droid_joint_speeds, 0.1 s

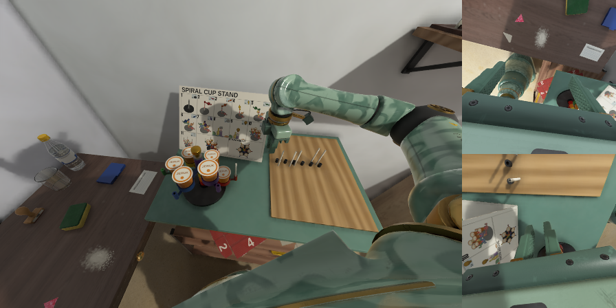R joints 75 60 -72 110 119 -115 10, 436 -302 175, 0 1 -100, -97 24 0, 17. L joints 112 78 -83 116 -130 140 -131, 361 387 347, 0 0 -100, 89 -45 0, 110. Torso joints 382. Base. Camera 124 -28 577, 62 -24 -75, -36 -93 0

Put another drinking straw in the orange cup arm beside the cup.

[-0.21, 0.50, 0.17, -0.25, -0.05, 0.17, -0.83, 0.82, 0.00, 0.00, 0.00, 0.00, 0.00, 0.00, 0.00, 0.00, 0.000, 0.000, 0.000, 0.00]
